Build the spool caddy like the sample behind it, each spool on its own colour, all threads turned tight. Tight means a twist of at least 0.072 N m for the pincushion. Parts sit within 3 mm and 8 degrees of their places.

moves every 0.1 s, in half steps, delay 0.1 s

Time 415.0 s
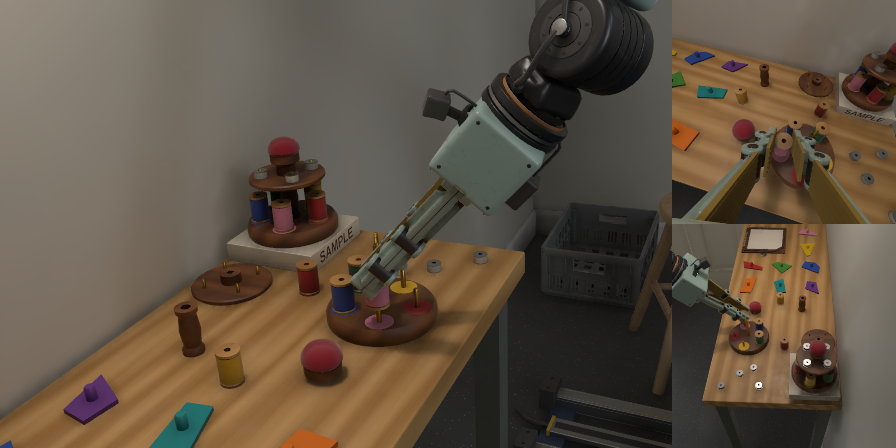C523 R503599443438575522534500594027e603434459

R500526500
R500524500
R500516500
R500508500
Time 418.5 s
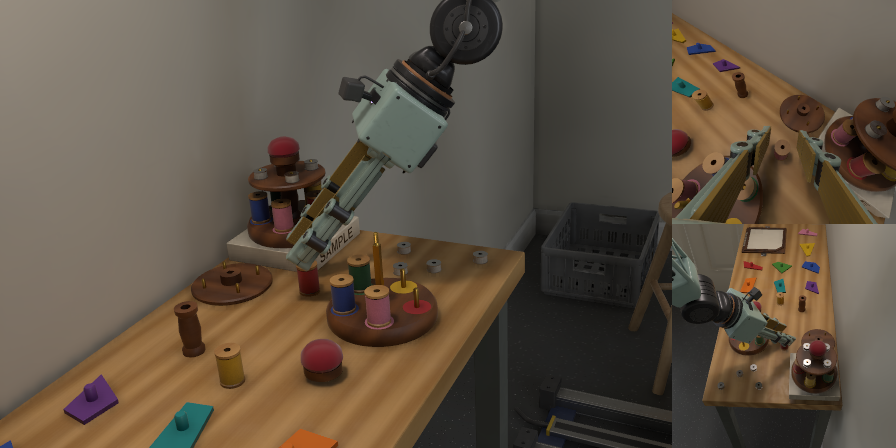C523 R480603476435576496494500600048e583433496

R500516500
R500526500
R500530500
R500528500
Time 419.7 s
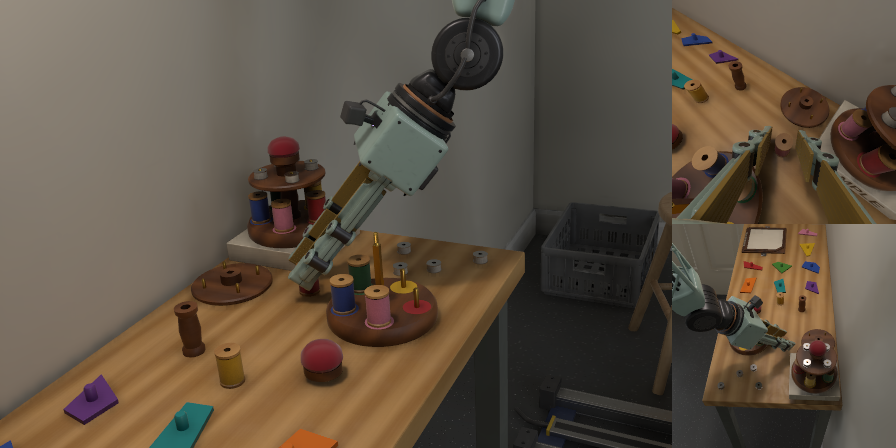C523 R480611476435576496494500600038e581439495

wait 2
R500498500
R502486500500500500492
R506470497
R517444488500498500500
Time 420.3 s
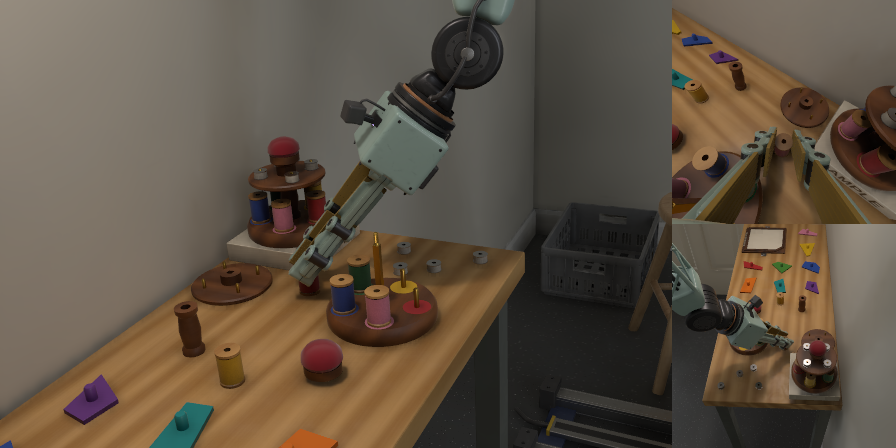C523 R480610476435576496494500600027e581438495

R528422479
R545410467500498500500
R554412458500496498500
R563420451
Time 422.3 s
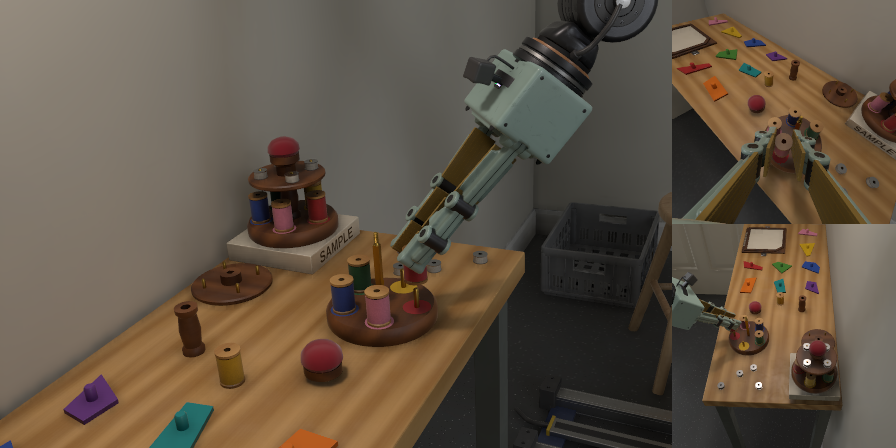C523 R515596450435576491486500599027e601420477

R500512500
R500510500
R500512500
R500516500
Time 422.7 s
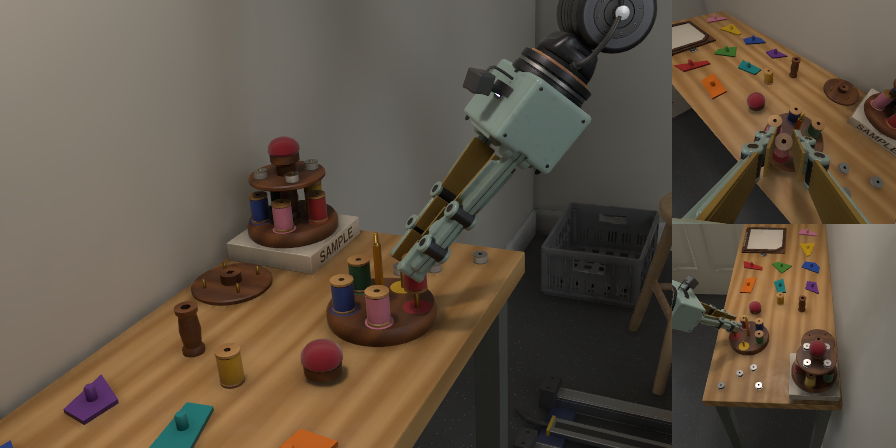C523 R514599450435575491486500599027e600422476

R500520500
R500522500
R500522500
R500516500
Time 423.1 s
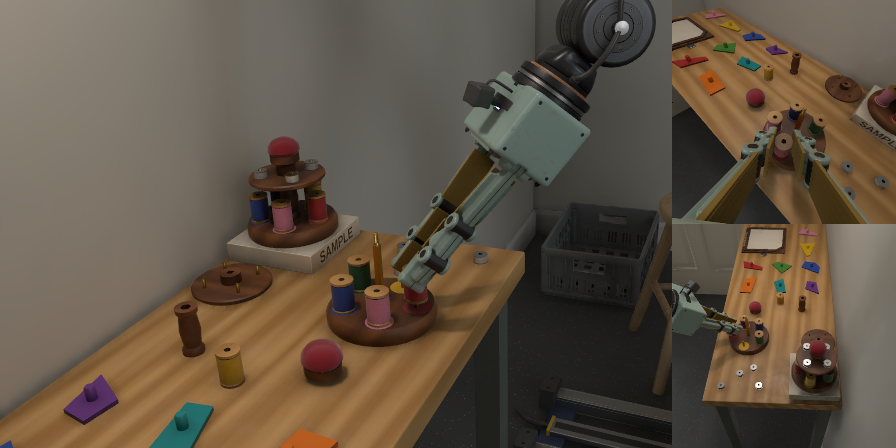C523 R514602450435576491486500599027e598426475

R500512500
hold
hold
R500502500500500500510
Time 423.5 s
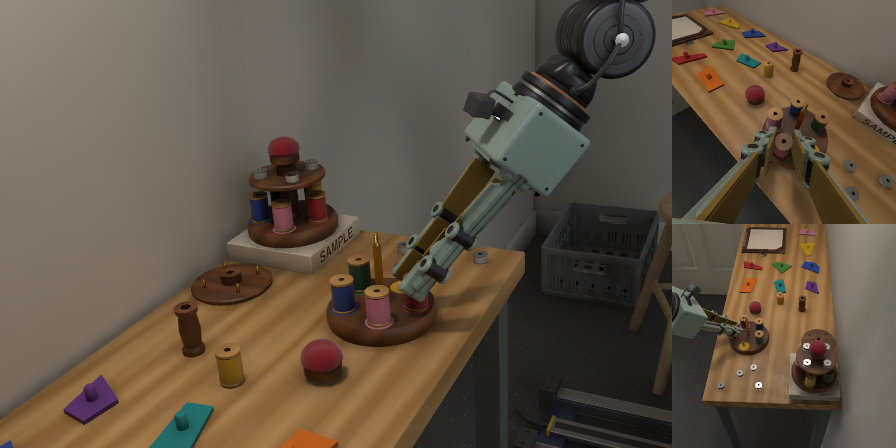C523 R514605450435575491486500599027e597428474

R500502500500500500508
hold
hold
R500496500
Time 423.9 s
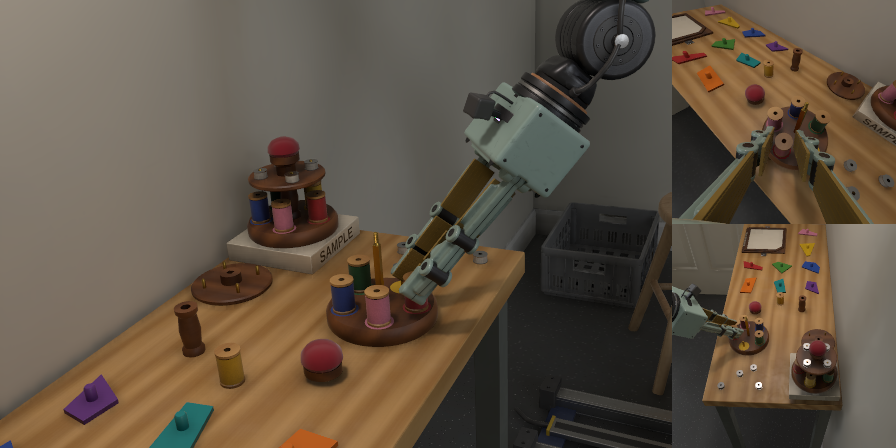C523 R514605450435576491486500599035e597428474

R500486500
R500470500
R500440500
R496418498
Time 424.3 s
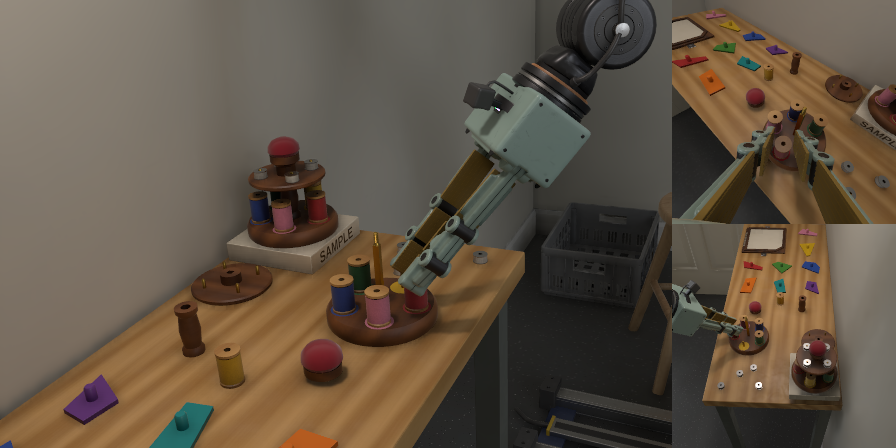C523 R514601450435575491486500599035e598426475

R479408490
R458420482500500500513
R430448469
R411474461500500502500
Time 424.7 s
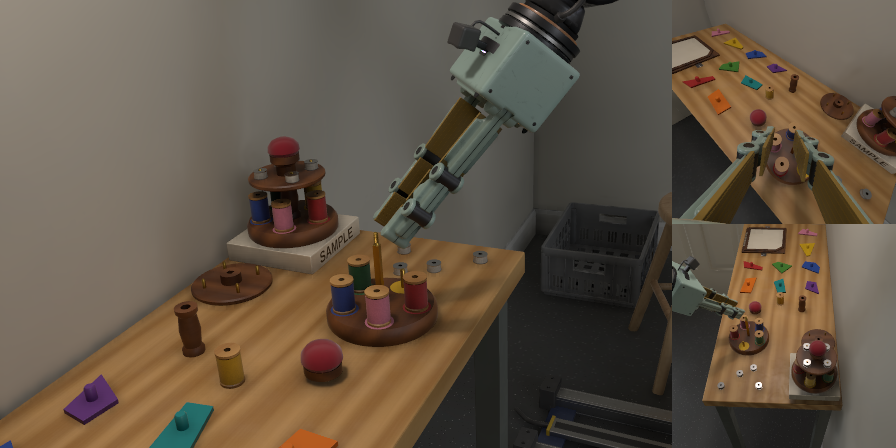C523 R509584448435575491486500599035e605413479

R399504454
R399520454
R401530456498500504500
R403540456499500506500
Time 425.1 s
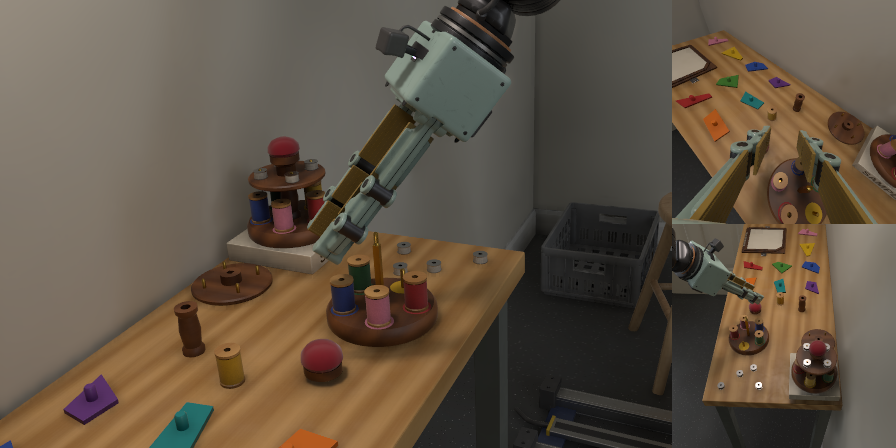C523 R489585439435576492487500599048e600420478

R405546458
R407550459499500506500
R412554463
R422554468
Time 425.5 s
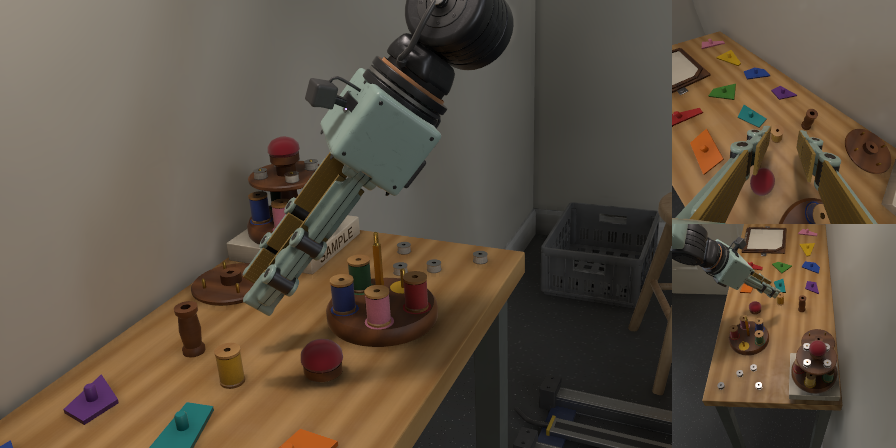C523 R470595430434575492487499599048e591437474

R445546478
R467534487499498506500
hold
R494506499
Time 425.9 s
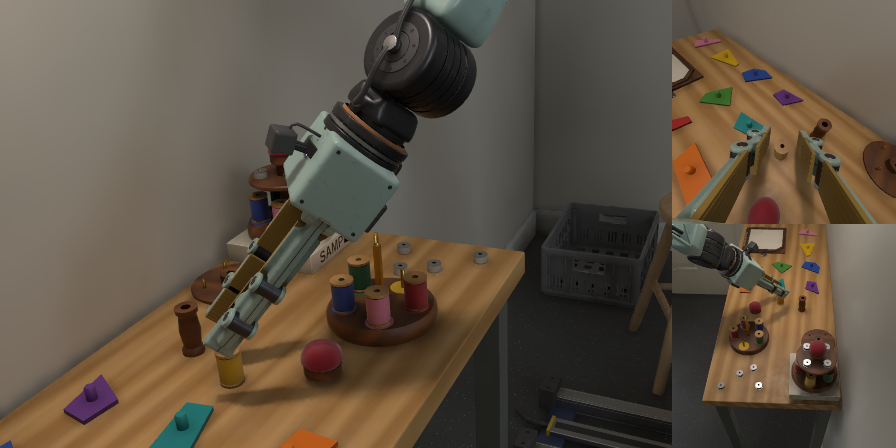C523 R461603426433574492487499599048e586451471

R498500500498500502500
hold
hold
R500508500
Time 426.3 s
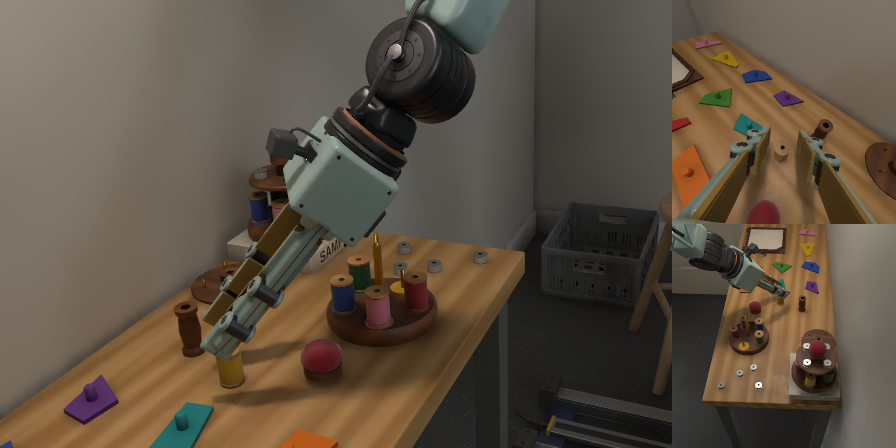C523 R460603426433573491487500599048e585452471

R500518500
R500528500
R500530500
R500526500
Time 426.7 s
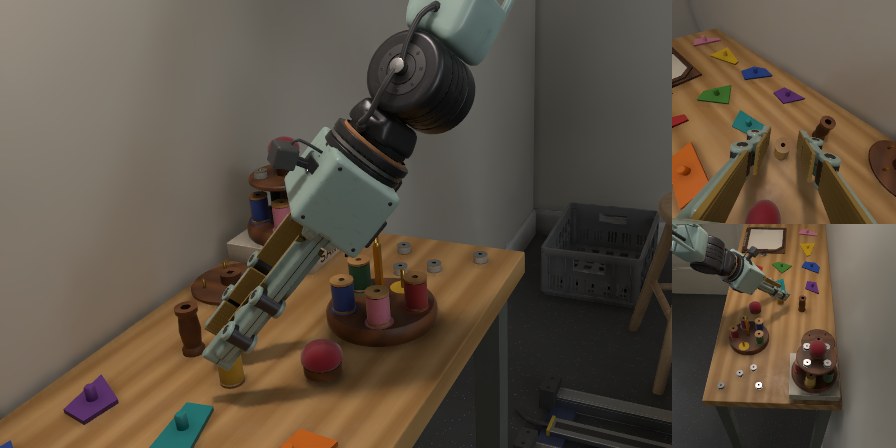C523 R460606426433573491487500599048e584454471

R500520500
R500510500
hold
hold
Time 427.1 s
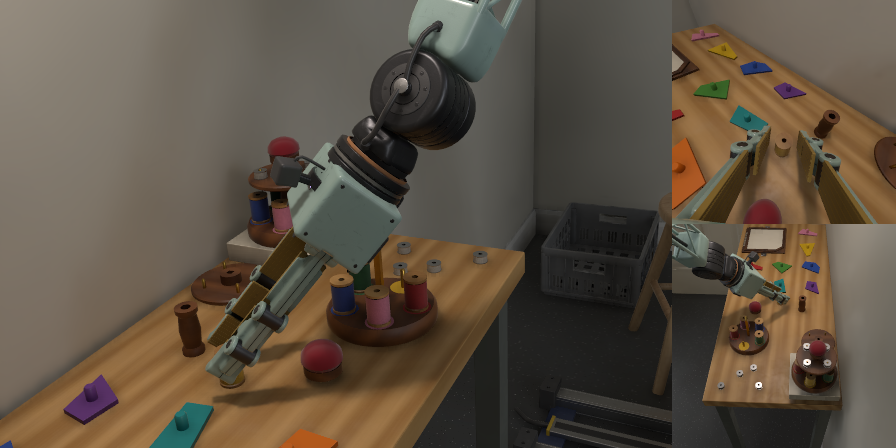C523 R460611426432573491487500599048e583458470

R500500500500500500474
hold
hold
hold
hold
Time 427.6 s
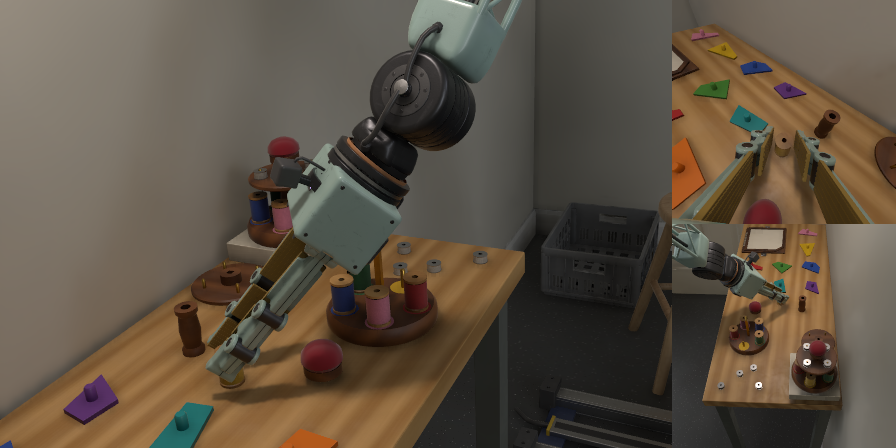C523 R460611426432573491487500599031e583458470

hold
R500498500
R500488500
R504474504500500500490
R520452514
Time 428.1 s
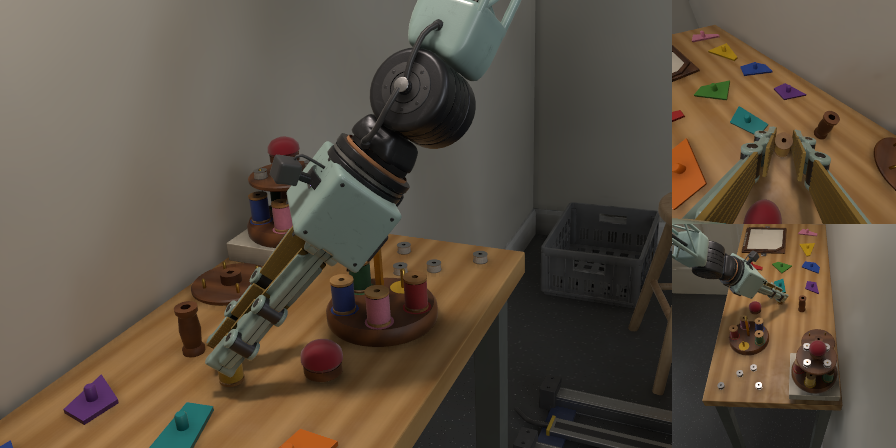C523 R460609426432573491487500599028e583457471

R535434525
R550424537500502498500
R561428546
R570434553502504498500
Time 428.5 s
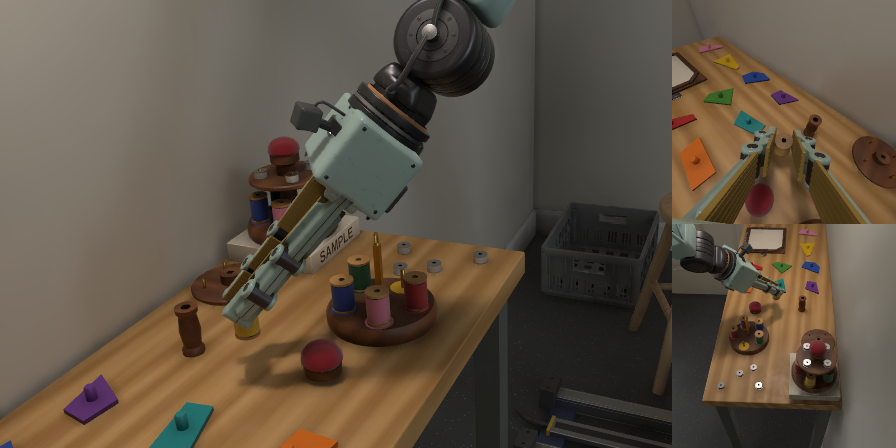C523 R468596431432572490487501599028e588444474

R574440557
R577448558
R581454560504504496500
R583460562504506496500
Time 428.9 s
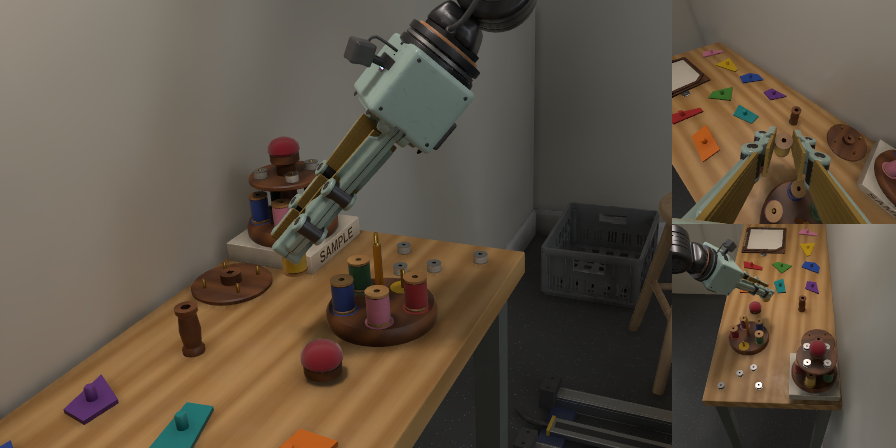C523 R482584442431572491488501599028e596425479

R585468563
R585480563502504498500
R585498563502504498500
R578524558
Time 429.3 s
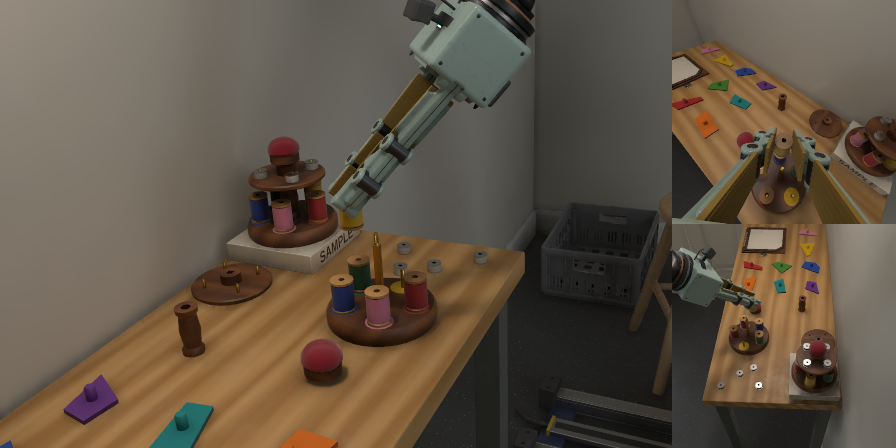C523 R500578454431572492490501599028e604412485

R566548549
R544574534502504498500
R524582520502504498500
R509568507
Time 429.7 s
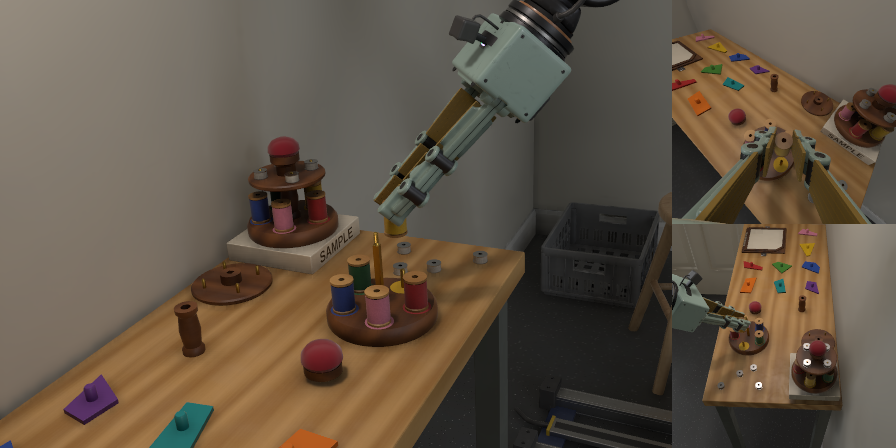C523 R511586463431573493491501600028e602413486

R504544504
R502518502
R500506500
hold
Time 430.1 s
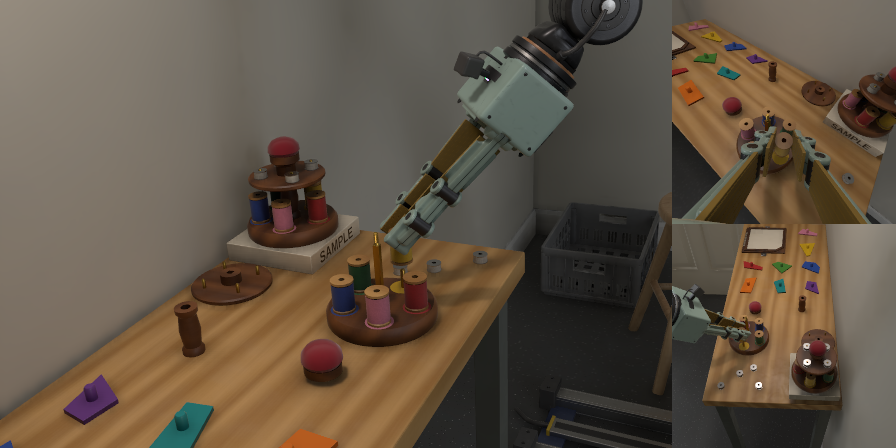C523 R512596464432573495492500600028e598420483

hold
R500508500
R500514500
R500516500
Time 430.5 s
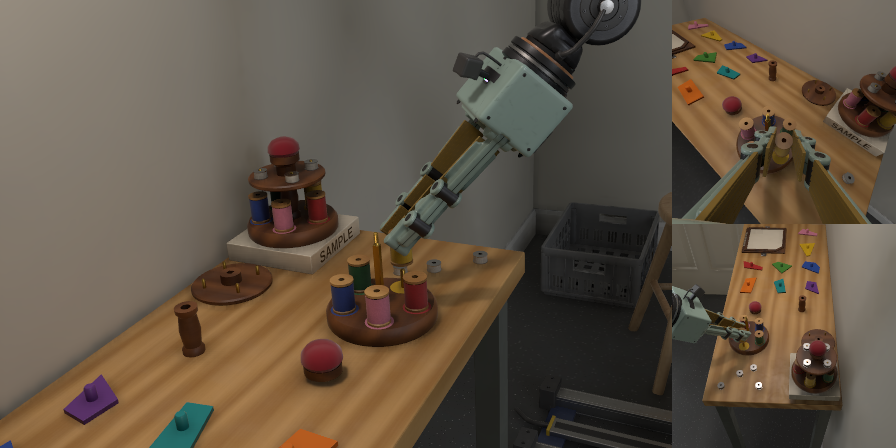C523 R512597464432573495492500600028e598421483

R500512500
R500510500
R500512500
R500516500
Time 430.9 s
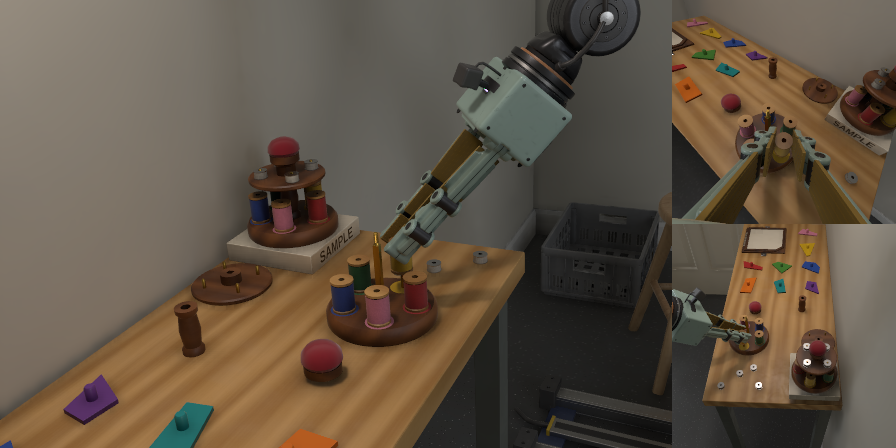C523 R512599464432573495492500600028e596423482

R500520500
R500524500
R502522500
R500518500
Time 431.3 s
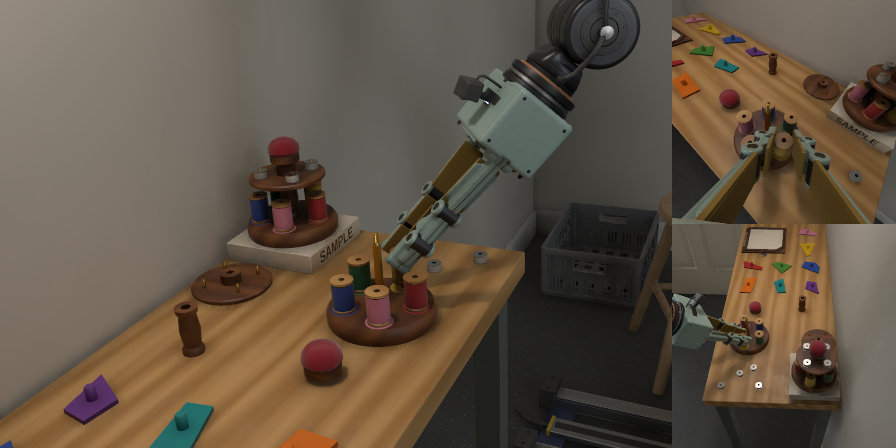C523 R512603464432573495492500600028e594426481

R500510500
R500502500
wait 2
R498500500500500500510
R498500500500500500507
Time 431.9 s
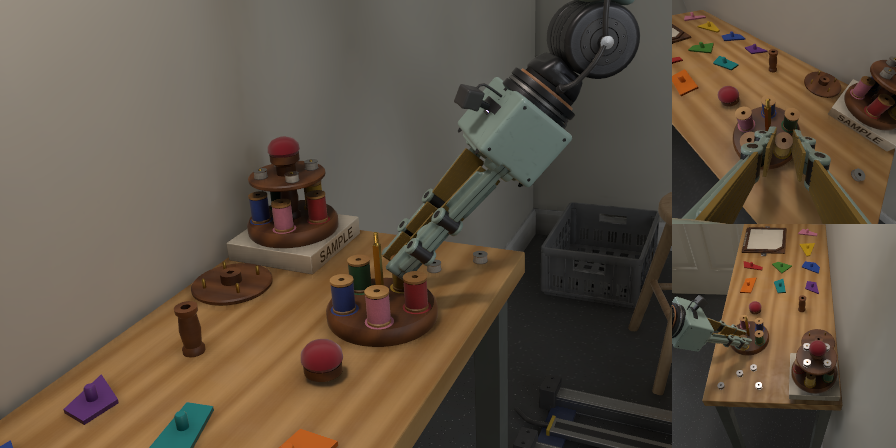C523 R512605464432573495492500600028e593428481

hold
hold
R500494500
R500482500
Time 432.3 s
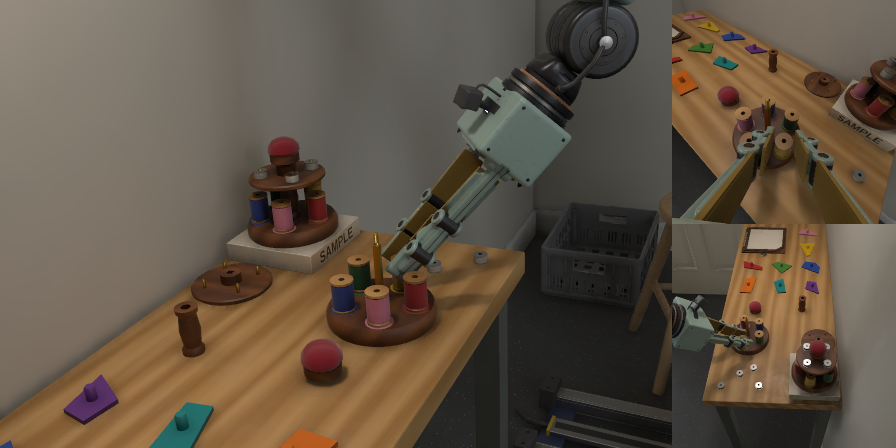C523 R512605464432573495492500600035e593428481

R502456500
R502430500
R496416498
R483420496
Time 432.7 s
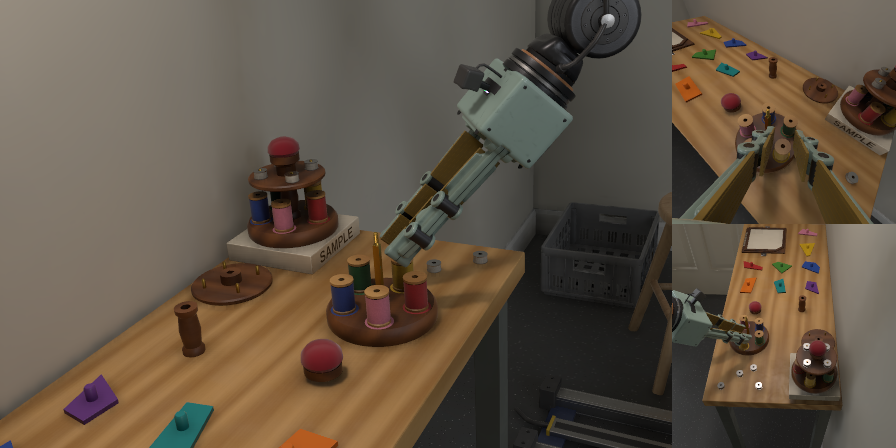C523 R512597464432573494492500600035e597422483

R459438488
R429456479
R407478472500502500511
R396494467
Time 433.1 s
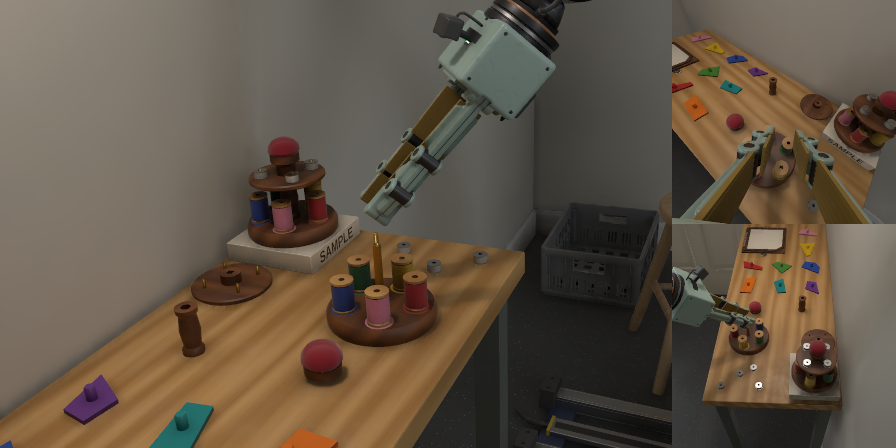C523 R504584461432573495492500600035e602413486

R394506467
R392514467
R394520469
R396522467498500504500
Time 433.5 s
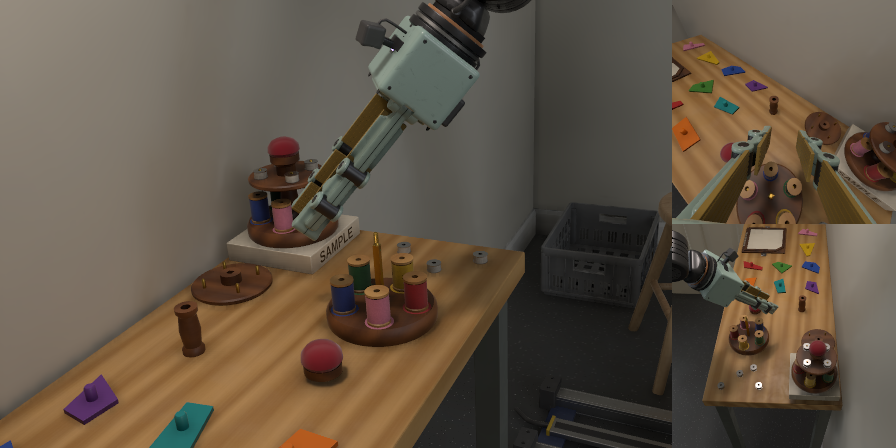C523 R483584455433574496493500600046e596421486

R396528469
R396532469
R398538470
R407538474499500506500
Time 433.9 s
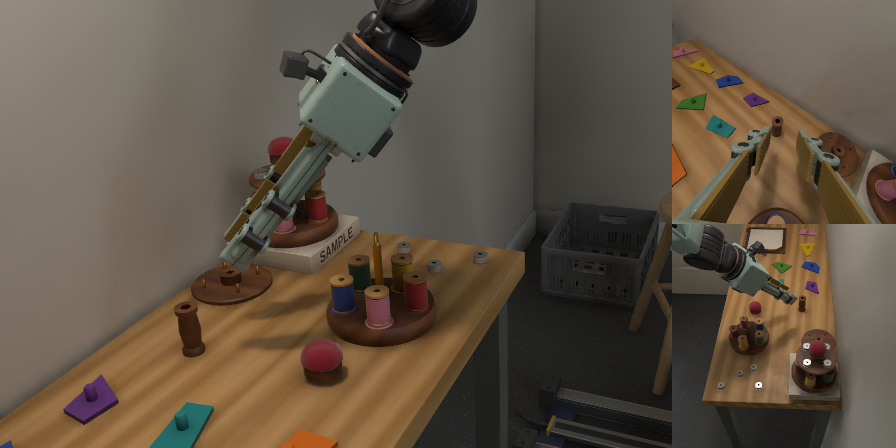C523 R462590448433574496494500600046e587436484

R425536478
R450530485
R475520491500500504500
R490510497
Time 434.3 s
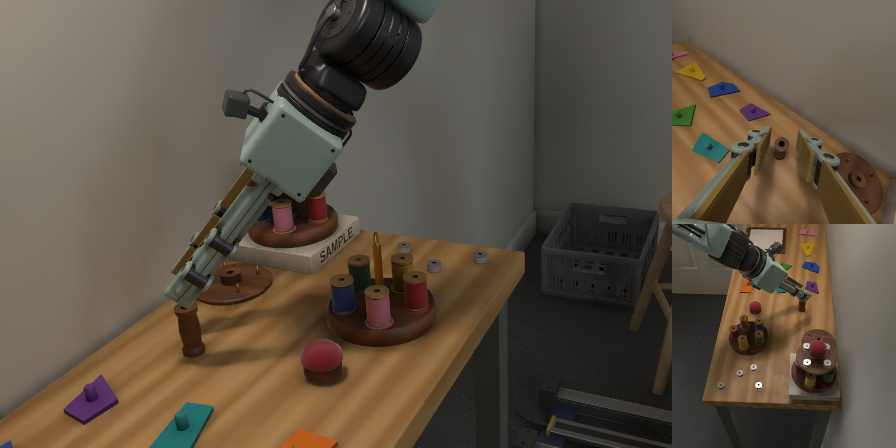C523 R447597444433574496494500600046e580451482

hold
hold
hold
R500510500
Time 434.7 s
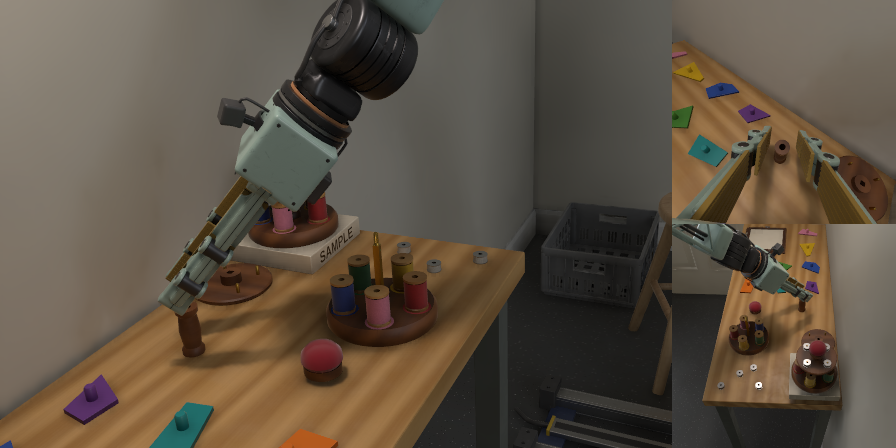C523 R446598444432573496494500600046e580453482

R500520500
R498532500
R498536500
R498532500
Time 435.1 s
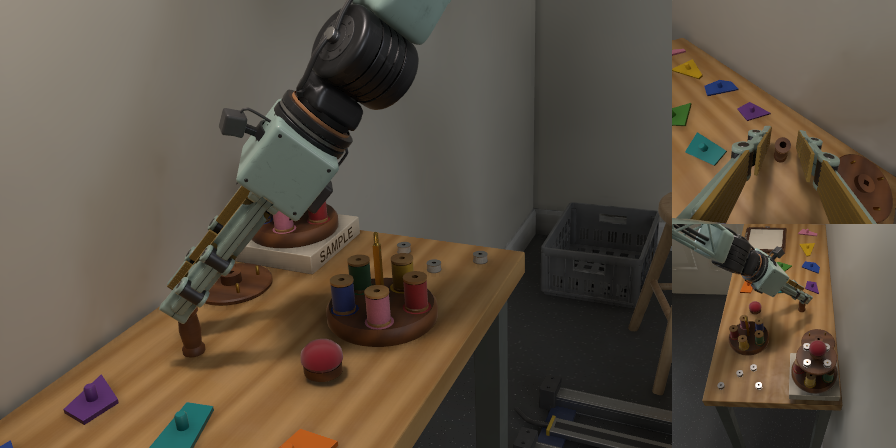C523 R446602444432573496494500600046e579456481

R500524498
R500512498
R500508500
R500502500
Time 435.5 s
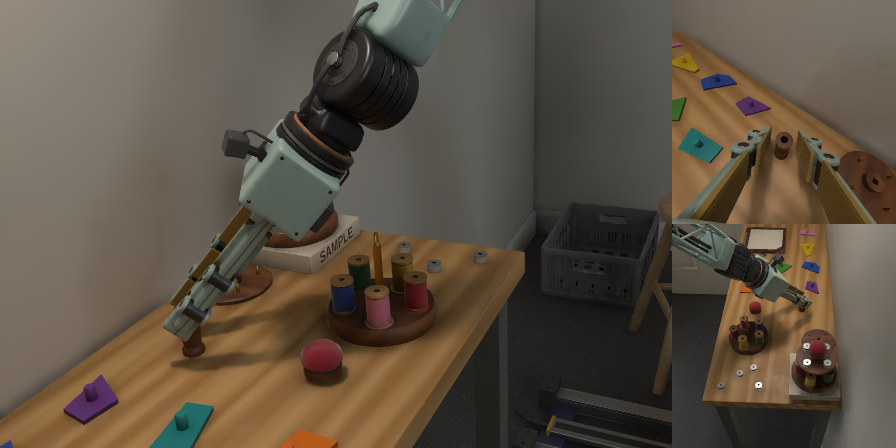C523 R446607444432573496494500600046e577460481

hold
hold
R500500500500500500473
hold
hold
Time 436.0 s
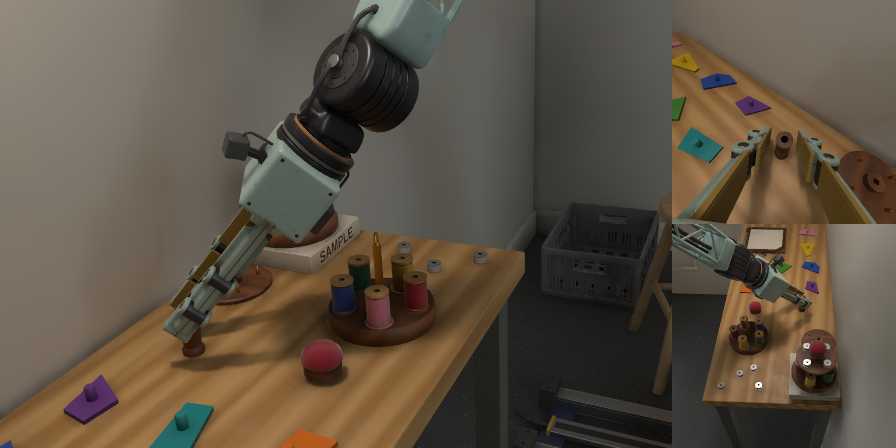C523 R446607444432573496494500600046e577460481

hold
hold
hold
R502498500
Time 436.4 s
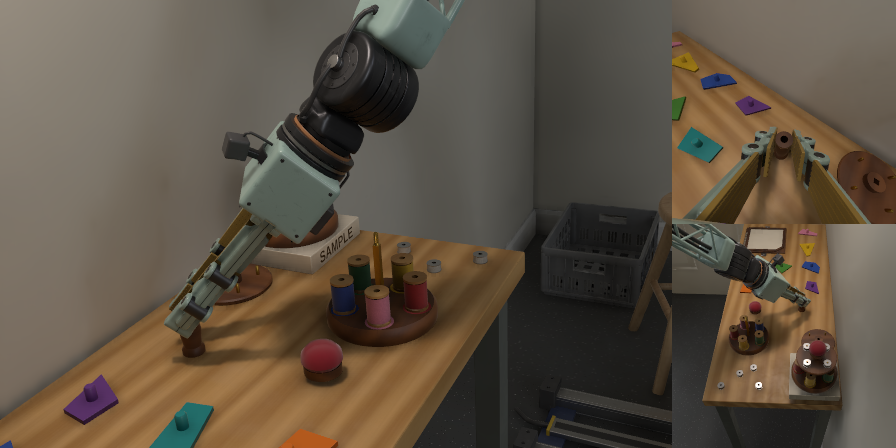C523 R446607444432573496494500600026e577460481

R502486502
R508472501500500500490
R527452505500502500500
R549438509500504500500
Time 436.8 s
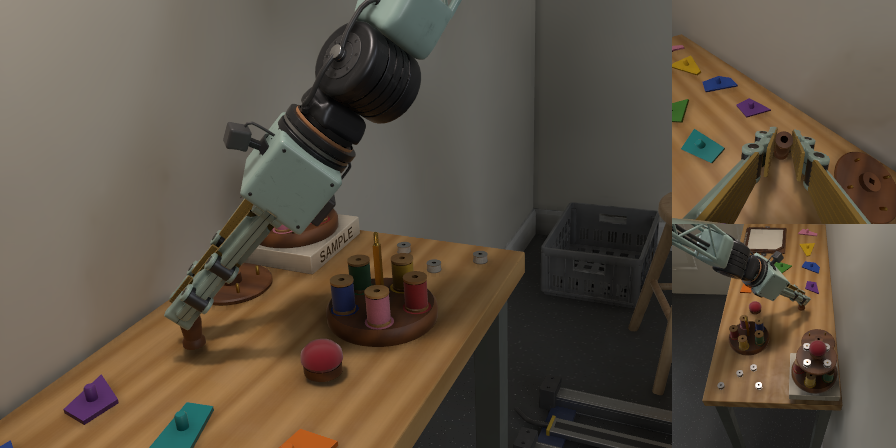C523 R447604444431573496494500600026e578457481

R572430515500506498500
R584434519502508498500
R593442522502510498500
R599446522502510498500
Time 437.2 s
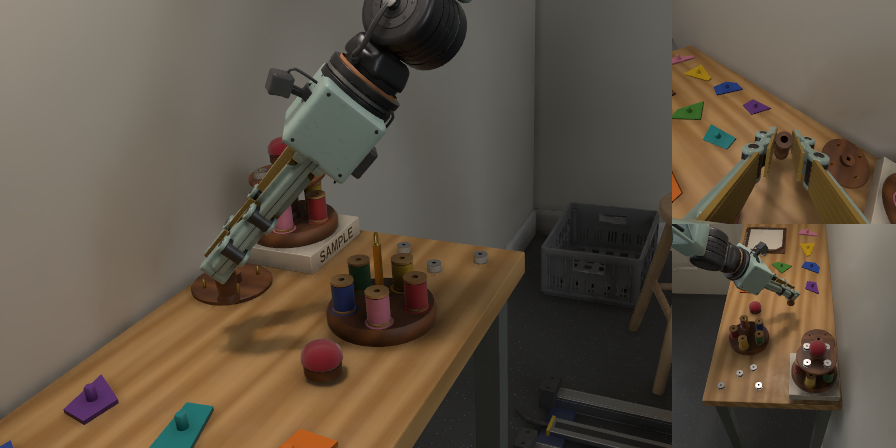C523 R461590446430572497497501600026e586440481

R601452522502510496500
R601456524504512496500
R603460525504512496500
R603462523504512496500
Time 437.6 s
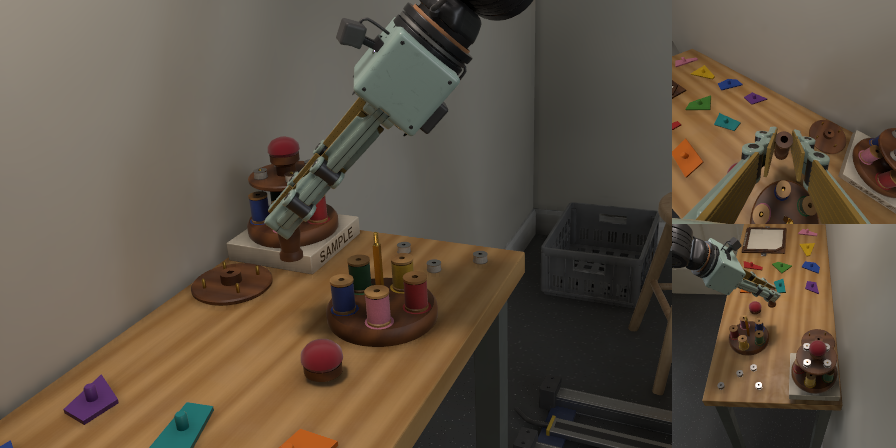C523 R481580450430572501503502600026e597423481

R599470522504510498500
R589480521504510498500
R568494515502508498500
R541502510
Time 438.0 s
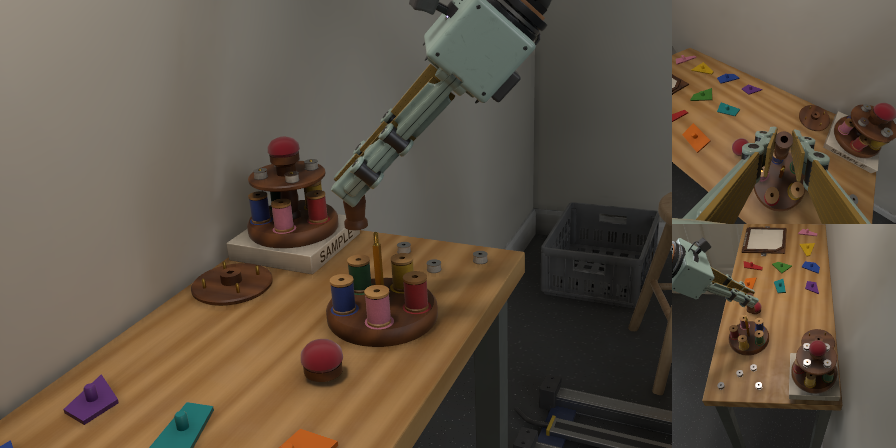C523 R500574454431572505508501600026e607411479

R519508506502504496500
hold
hold
hold
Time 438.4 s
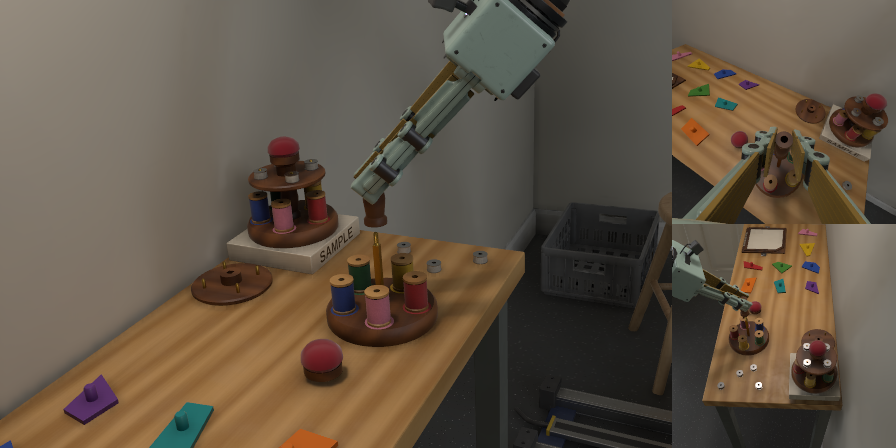C523 R504575455432573507511500599026e610409478

R498508500
R498516500
R498518500
R500512500
